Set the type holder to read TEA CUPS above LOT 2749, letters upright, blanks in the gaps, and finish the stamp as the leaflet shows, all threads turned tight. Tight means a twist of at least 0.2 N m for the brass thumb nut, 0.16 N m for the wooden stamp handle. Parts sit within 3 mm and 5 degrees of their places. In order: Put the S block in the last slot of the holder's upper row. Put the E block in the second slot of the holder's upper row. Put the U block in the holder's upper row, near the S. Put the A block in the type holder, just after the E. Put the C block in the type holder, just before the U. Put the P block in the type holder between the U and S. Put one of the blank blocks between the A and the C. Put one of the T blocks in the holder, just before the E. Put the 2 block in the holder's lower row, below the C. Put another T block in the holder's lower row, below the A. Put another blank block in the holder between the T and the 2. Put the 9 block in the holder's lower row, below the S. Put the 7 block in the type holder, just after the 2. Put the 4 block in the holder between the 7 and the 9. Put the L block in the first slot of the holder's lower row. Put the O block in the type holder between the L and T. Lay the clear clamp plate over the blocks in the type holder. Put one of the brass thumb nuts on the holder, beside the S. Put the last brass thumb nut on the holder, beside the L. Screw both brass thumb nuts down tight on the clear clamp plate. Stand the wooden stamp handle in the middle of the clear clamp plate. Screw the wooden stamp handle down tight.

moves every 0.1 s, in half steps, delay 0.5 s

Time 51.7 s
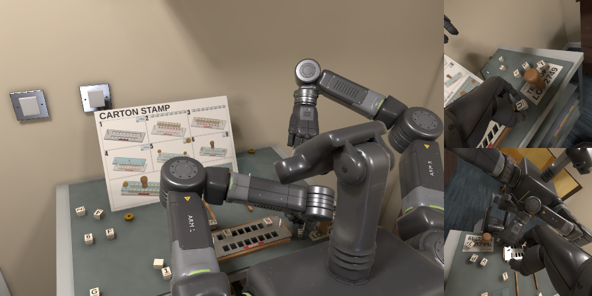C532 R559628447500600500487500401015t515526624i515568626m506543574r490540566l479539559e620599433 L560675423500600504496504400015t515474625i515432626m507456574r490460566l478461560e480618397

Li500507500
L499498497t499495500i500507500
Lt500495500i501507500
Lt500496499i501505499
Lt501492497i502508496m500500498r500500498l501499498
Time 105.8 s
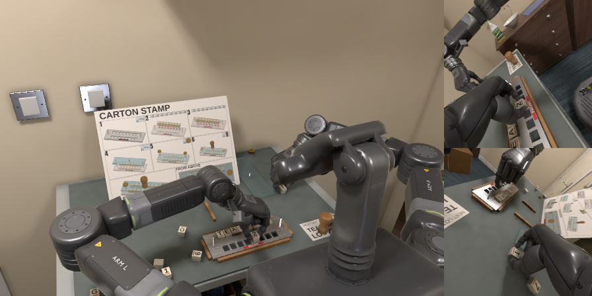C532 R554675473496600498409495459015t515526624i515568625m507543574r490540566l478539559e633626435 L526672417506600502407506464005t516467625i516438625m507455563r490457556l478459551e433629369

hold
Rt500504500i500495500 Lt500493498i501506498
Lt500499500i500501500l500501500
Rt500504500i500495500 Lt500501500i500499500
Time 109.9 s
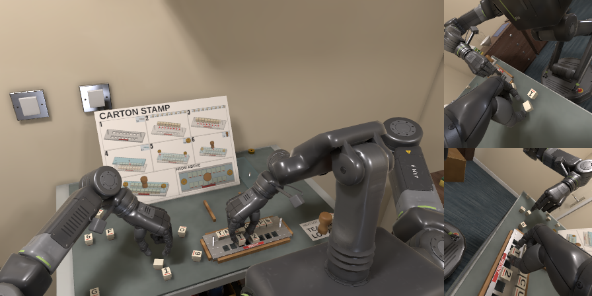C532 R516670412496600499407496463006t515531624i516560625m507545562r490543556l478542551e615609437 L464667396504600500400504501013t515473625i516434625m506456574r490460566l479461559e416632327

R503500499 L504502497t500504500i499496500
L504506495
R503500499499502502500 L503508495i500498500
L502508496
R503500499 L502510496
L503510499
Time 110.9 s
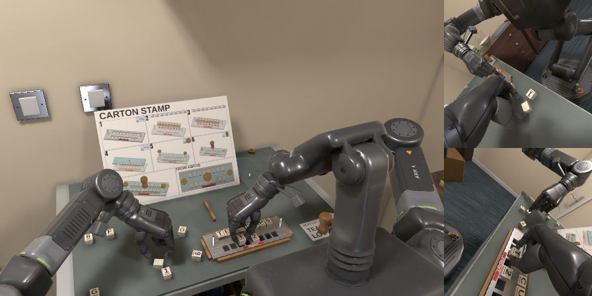C532 R516671413496600498407495464006t515531624i516560625m507545562r490543556l478542551e615610437 L464669395504600500400504501018t515477625i515430625m506456574r490460566l479461559e416633327

L503508499
R503502499 L503508499
R503502499 L503508499
R503504499 L503506499
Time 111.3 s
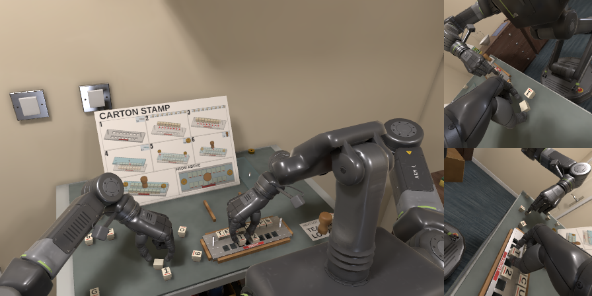C532 R516671413496600498407495464006t515531624i516560625m507545562r490543556l478542551e615610437 L464672395504600500400504501018t515477625i515430625m506456574r490460566l479461559e416634326

R503506499
R503506499
R503506499
Rt502511497
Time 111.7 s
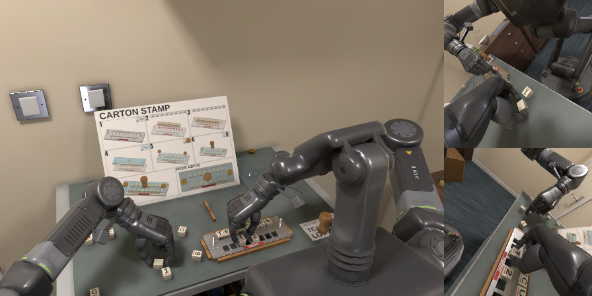C532 R516672413496600498407495464006t515531624i516561625m507545562r490543556l478542551e615610437 L464674395504600500400504501018t515477625i515430625m506456574r490460566l479461559e416635326

hold
hold
Rt501506498i501494498 Lt501494500i500505500
Rt500501500i500499500
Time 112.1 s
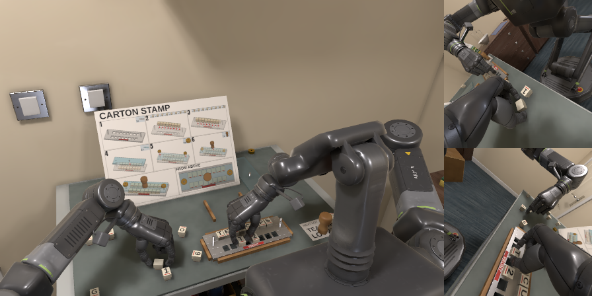C532 R516673413495600498407495464006t515531624i516561625m507545562r490543556l478542551e615611438 L464675395504600500400504501018t515477625i515430625m506456574r490460566l479461559e416635326

Rt500499500i500501500 Lt500494500i500505500
Rt500498500i500501500 Lt500495500i500505500
Rt500498500i500502500 Lt499495500i500505500
Rt500497500i500502500 Lt500498499i500503499
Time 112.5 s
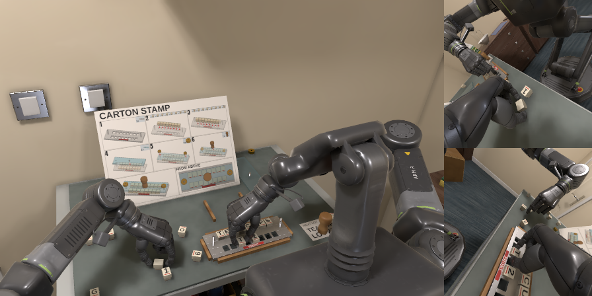C532 R516674413496600498407495464006t516532624i516561625m507545562r490543556l478542551e615611438 L464675395504600500400504501018t515477625i515430625m506456574r490460566l479461559e416635326

Ri500502500 Lt501494498i501506498m500500499r500500499l500500499
Rt500499500i500502500m500500502r500499502l500499501 Lt501489496i501510496m500500497r500500497l500500497
Rm500499507r500497503l500500503 Lt501488497i501511497
Rm500498508r500499505l500499503 Lt501488497i502511497m500500497r500500497
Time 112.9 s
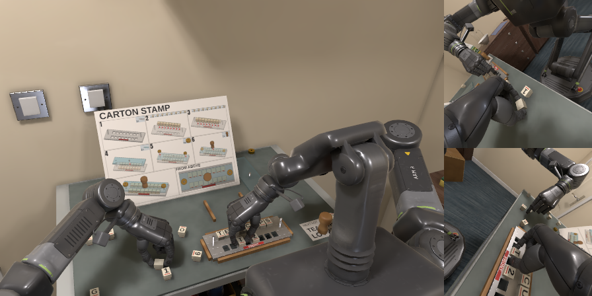C532 R516674413496600498407495464009t515530624i516563626m507545562r490543556l478542551e615611438 L464675395504600500400504501010t515471625i515435626m506456574r490460566l479461559e416635326

Ri500501500m499499504r500499503l501498506 Lm500500497r500500497l501499498
Rm499499504r500501505 Lm500500497l501499498
R503494499r500499505 L501492498m500500497r500500497l501499498
R503482499m500499503r500499505l500500502e502486496 L501480498m500500497r500500497l500500498
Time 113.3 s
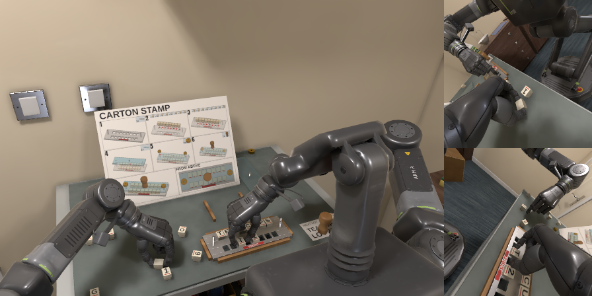C532 R516674413496600498407495464013t515527624i516565626m507545563r490542557l478541552e615611438 L464675395504600500400504501008t515470624i515437625m506456573r490460564l479461558e416635326

R504460500500502500500m500500502l500500502 L506462501500502500500
R506432501m500501502 L514440503500508500500m500500497r500499497l500500498
R530424511498506499500 L539436510500522500500e508478553
R573436529492516498500 L579454525500544500500m500500497l500499498e521482602
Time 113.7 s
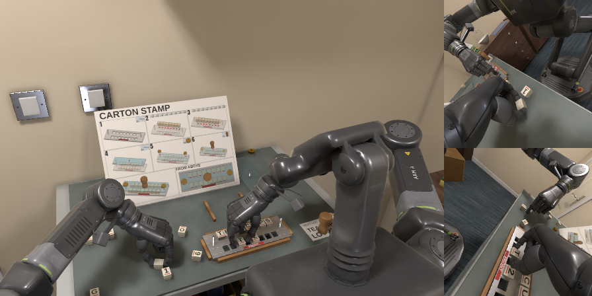C532 R516674413496600498407495464012t515528624i516566626m506543570r490541562l479539557e615611438 L464675395504600500400504501008t515470624i516437625m506456569r490460561l479460555e416635326

R608458544487522496500m500501501 L610476539499562502500e539492639
R624482552484526497500 L624490543499570502500m500499498r499499499e558498653
R627496554484528497500 L625496541500572500500e576498649
R628500552484528497500 L621500539500572500500e595496642
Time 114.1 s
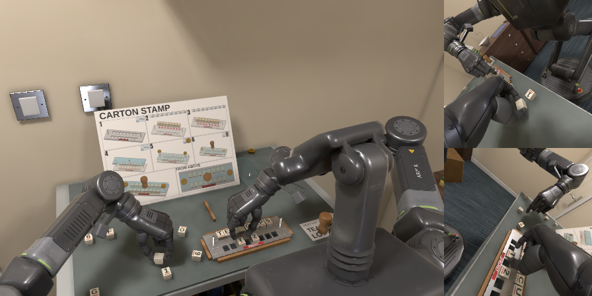C532 R517666413496600498406495465012t515528624i516567626m506542573r490540566l478539559e617607436 L465668395504600500400504503008t515470624i516436625m506456566r490460558l479460553e416633328

R627498549486526497500 L619502539500570500500r500498499l500499500e611496632
R629498550486528497500 L619504539501570498500e624496619
R626502551486528497500 L602512532503560499500e616492590
R624504552485526499500 L573530520502544501500e587488558
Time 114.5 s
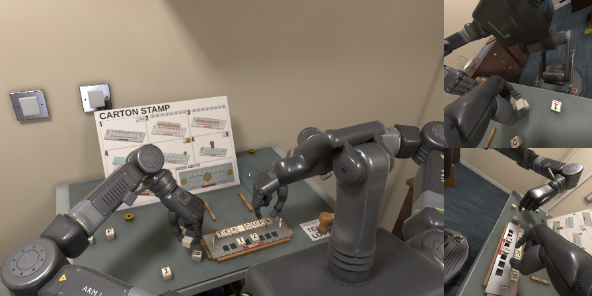C532 R539656423496599489402495483013t515528624i516567626m506543574r490540566l478539560e645611426 L489661404504600498413504549008t515470624i516436625m507455563r490459556l478459551e428631362

R604516542487522500500 L539540510502526501500e550498529
R571536528490516497500 L513536504e521508512
R538548514495508497500 L501522498501502498500
R515542505
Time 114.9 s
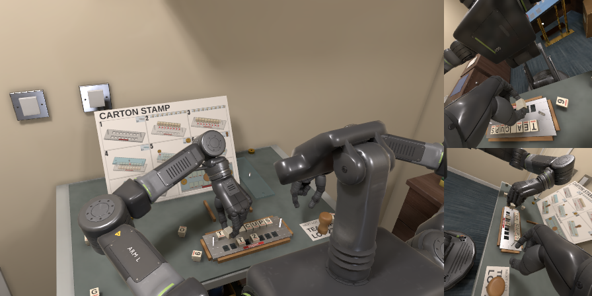C532 R567656434494598479400494504013t515528624i516567626m506544574r490540566l478539560e665621410 L514662412503600496448505585009t515470624i516436625m507455563r490457556l478458551e453629387

R504524502
hold
R499500497 L499498497
hold
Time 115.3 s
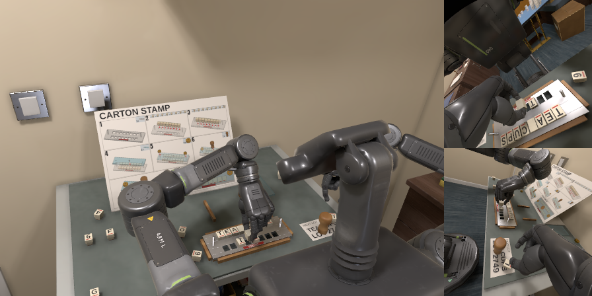C532 R586662441490595472402495518013t515528624i516567626m506544574r490540566l478539560e671627401 L522670415501600496463504593009t515470624i516436625m507455563r490457556l478458551e459630391

hold
hold
hold
R495496496 L497498496
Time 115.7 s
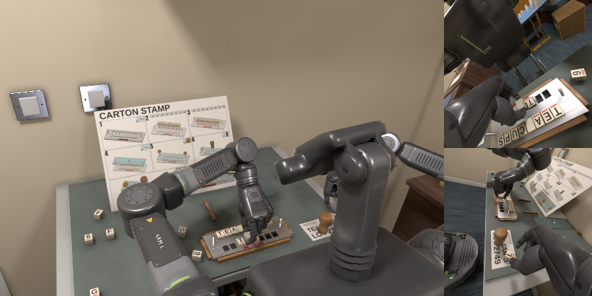C532 R587667442490595472402496519013t515528624i516567626m506544574r490540566l478539560e672627401 L522671415502600496463504593009t515470624i516436625m507455563r490457556l478458551e459630391

L495498496
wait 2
Lt502489497i501511497
hold
Le502480501
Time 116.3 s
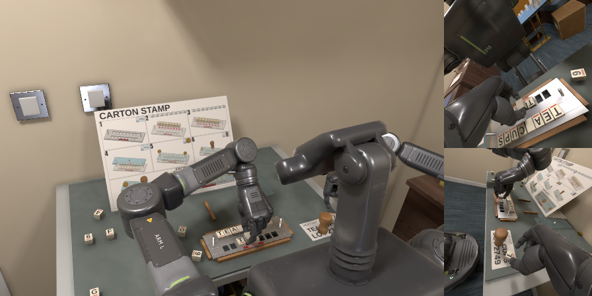C532 R587667442490595472402496519013t515528624i516567626m506544574r490540566l478539560e672627401 L521671414502600496463504593009t515470624i516436625m507455563r490457556l478458551e458630390

Le501456498
Le504444497
Le506442496
Le512444499
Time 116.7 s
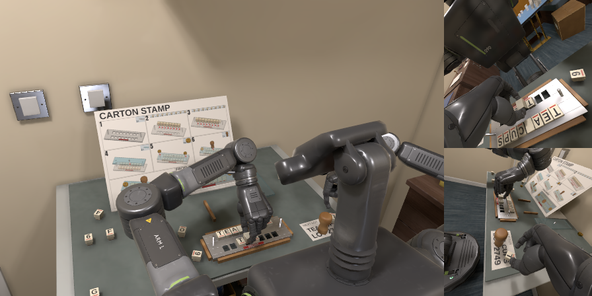C532 R587667442490595472402496519013t515528624i516567626m506544574r490540566l478539560e672627401 L521671414502600496463504593009t515470624i516436625m507455563r490457556l478458551e458630390

Le513448497
hold
hold
R497498496
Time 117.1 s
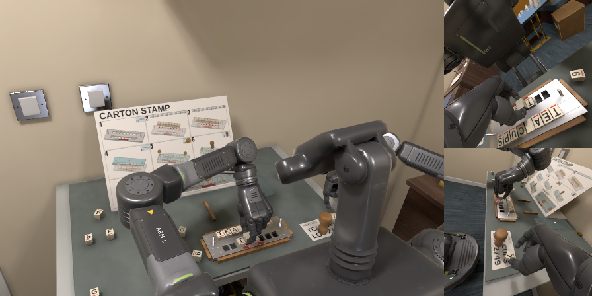C532 R587667442490595472402496519013t515528624i516567626m506544574r490540566l478539560e672627401 L521671414502600496463504593009t516470624i515437625m507455563r490457556l478458551e458620390

hold
hold
hold
L500500500498504499500
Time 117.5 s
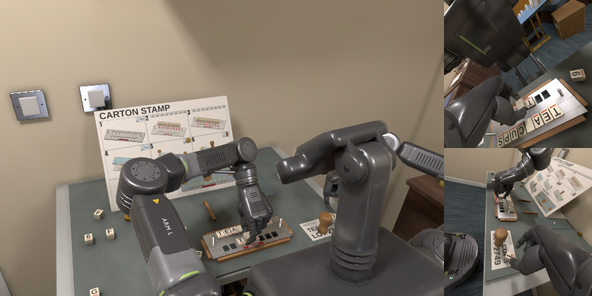C532 R587667442490595472402496519013t515528624i516567626m506544574r490540566l478539560e671627401 L521671414502600496463504593009t516470624i515437625m507455563r490457556l478458551e460613389

L500502500497506501500
L500502500
L499502497500502500500
L499504497e505498503
L499504497
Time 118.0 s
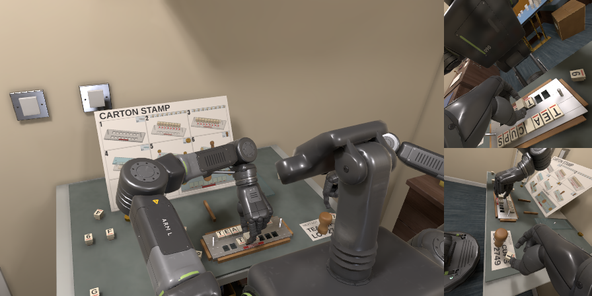C532 R587667442490595472402496519013t515528624i516567626m506544574r490540566l478539560e671627401 L521671414502600496463504593009t516470624i515437625m507455563r490457556l478458551e460613389

L499504497
L499504497
L499504497
L499504497t500489497
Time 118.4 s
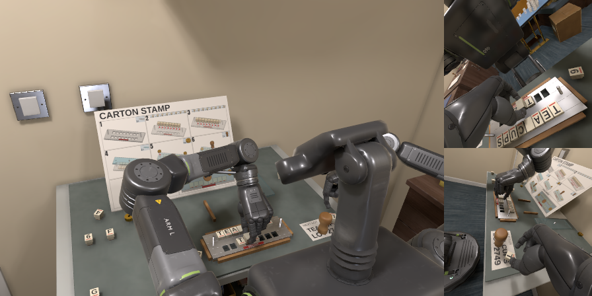C532 R587667442490595472402496519013t515528624i516567626m506544574r490540566l478539560e671627401 L521672415502600495466505594009t516470624i515437625m507455563r490457556l478458551e461614390

hold
hold
R498508495t500498500i500501500
R495518491
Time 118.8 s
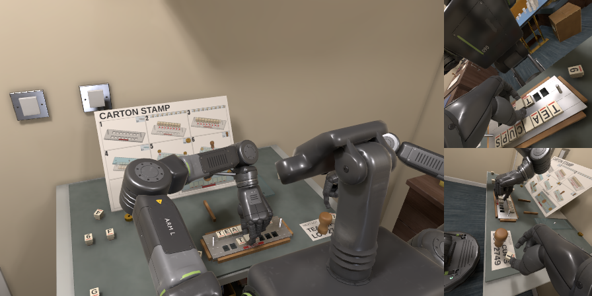C532 R587667442490595472402496519013t515528624i516567626m506544574r490540566l478539560e671627401 L521673415502600495466505594009t516470624i515437625m507455563r490457556l478458551e461614390

R496526489 L499500497
R497530492i499501500
R498526495
R499518497
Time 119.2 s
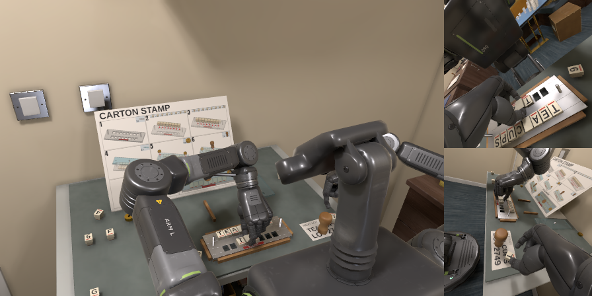C532 R587667442490595472402496519013t515527624i516567626m506544574r490540566l478539560e672627401 L521673415502600495466505594009t516470624i515437625m507455563r490457556l478458551e461614390

R499506497
hold
hold
hold
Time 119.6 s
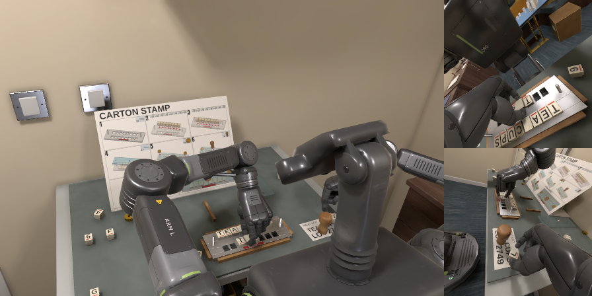C532 R586673440490595472402496519015t515526624i515568626m506544574r490540566l478539560e672628400 L521673415502600495466505594009t516470624i515437625m507455563r490457556l478458551e461614390

Lt500494499i501506499
Lt500501500i500501500
Li500499500
Lt500502500i500499500
Lt500502500i500498500
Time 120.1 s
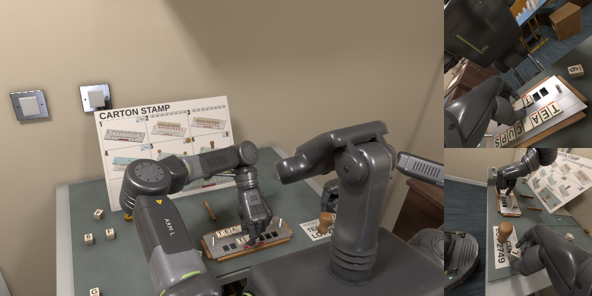C532 R586675440490595472402496519015t515526624i515568626m506544574r490540566l478539560e672628400 L521673415502600495466505594009t516470624i515437625m507455563r490457556l478458551e461614390

Lt500504500i500497500
Lt500504500
Lt500505500
hold
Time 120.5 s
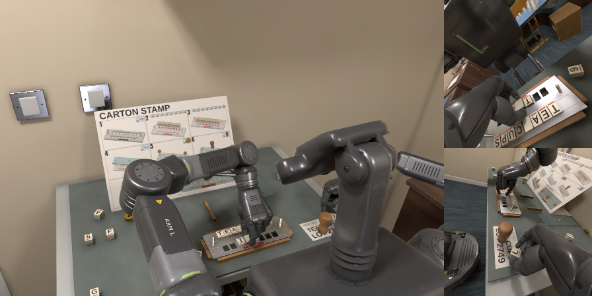C532 R586675440490595472402496519015t515526624i515568626m506544574r490540566l478539560e672628400 L521673415502600495466505594010t516471624i515435626m507455563r490457556l478458551e461614390

Lt500504501
Lt500504501
hold
L498494499
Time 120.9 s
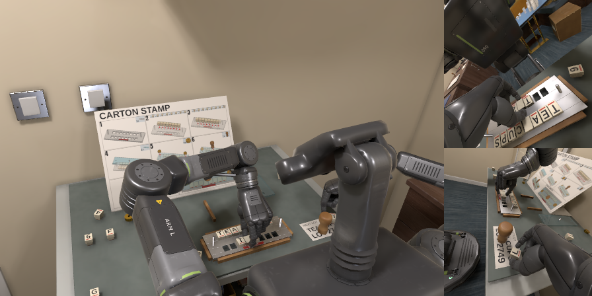C532 R586675440490595472402496519015t515526624i515568626m506544574r490540566l478539560e672628400 L521673415502600495466505594014t516473624i515432626m507455563r490457556l478458551e461615390

L498482499
L491464496500494500500
L480446490500484500500t500501500e475470479
L460448482500466500500t500498500m500501504r500501502l500501501e447464458
L436464475500444500500m500501506r500502506l501502505e414476435
L423484471500432500500r500502504l500502503e396488413
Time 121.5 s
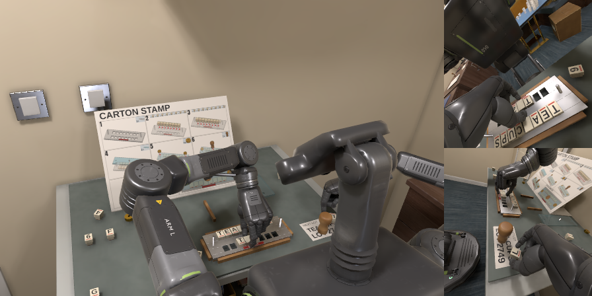C532 R586675440490595472402496519015t515526624i515568626m506544574r490540566l478539560e672628400 L521673415502600495466505594017t516475624i515432626m507455563r490457556l478458551e461614390

L417494470500428500500t499499500m500499504r500503504l501502505e397494401
L419494469501428498500m500499504r500502504l500500503e408494392
L424500469500430500500m500500502e420504391
L431502473500436500500m500500502l500500502e438506398
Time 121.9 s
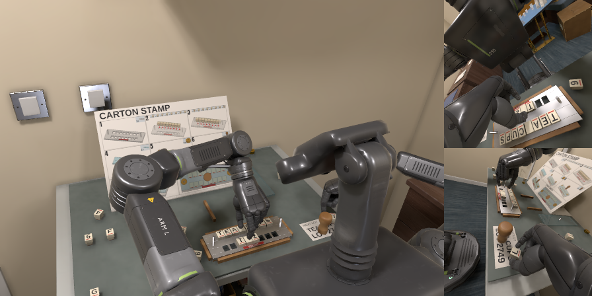C532 R586675440490595472402496519015t515526624i515568626m506544574r490540566l478539560e672628400 L517664413502600495454505589018t516477625i515432626m507455563r490457556l478458551e455609385

L440510477500448500500m500500502r500500502l501501502e454508413
L459516484500464500500e471512441
L481520493r500499501e487510476
L496518498500496500500m499501501r500499501
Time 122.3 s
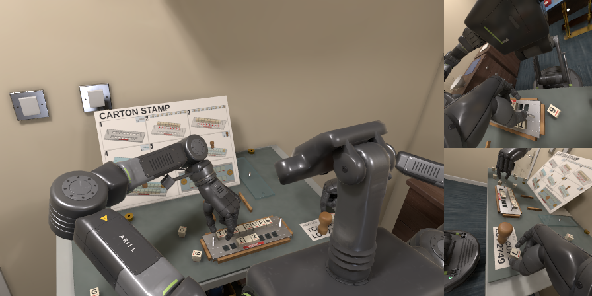C532 R586675440490595472402496519015t515526624i515568626m506544574r490540566l478539560e672628400 L498662407504600498413505548016t515475625i515431626m507455570r490461563l478460557e430607359

L500508500
Lm500501501
L499498497m500500501
hold
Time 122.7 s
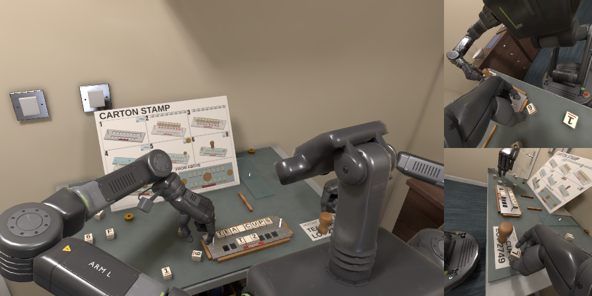C532 R586675440490595472402496519015t515526624i515568626m506544574r490540566l478539560e672628400 L488664403505600499402505518016t515475625i515431626m507455572r490461565l479461559e423609346

L500502496t500502500i500499500
L499512493
L498522490
L500530491
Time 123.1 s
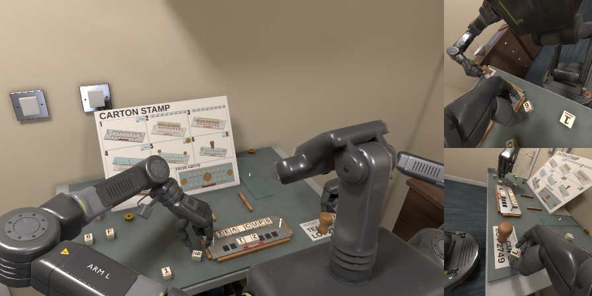C532 R586675440490595472402496519015t515526624i515568626m506544574r490540566l478539560e672628400 L488667403505600499401505516016t515475625i515431626m506456574r490460566l479461559e423610346

L499528493
L499520497
L499510497
L499504497
hold
